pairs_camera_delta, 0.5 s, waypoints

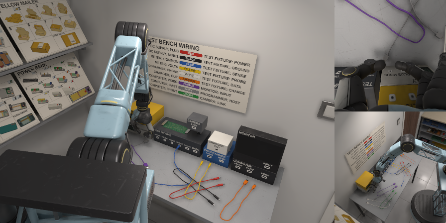R -148 134 1531, -6 83 55, -84 -34 42, 22, tips 0 -24 158, 30 125 157, 0 22 160, -30 125 157. Base. Camera 975, 2 -86 -52

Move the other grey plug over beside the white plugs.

position x=-4 y=+60 z=+29 rotation rx=-0.2 ry=+0.0 rz=+0.0 grip=-1 thumb thumb_x=+0 thumb_y=+0 thumb_z=-1 middle middle_x=+0 middle_y=+1 middle_z=+0 ring ring_x=+0 ring_y=+0 ring_z=+0
